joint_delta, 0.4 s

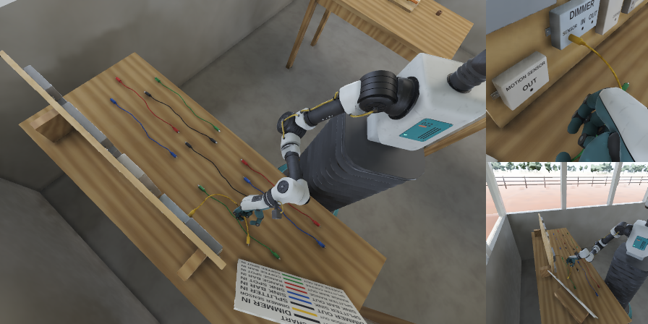R joints -8 31 114 -8 -86 120, 407 -457 127, 55 2 -83, -13 -99 -11, 12, tips 18 28 106, 17 67 107, 6 43 74, -10 41 66, -21 39 59. Torso joints 427. Base. Camera 545 -540 1009, -39 2 -92, -20 97 11

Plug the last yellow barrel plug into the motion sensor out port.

R536381401399595334501t500499500i500500500m500500500r500500500l501500500 B500500500
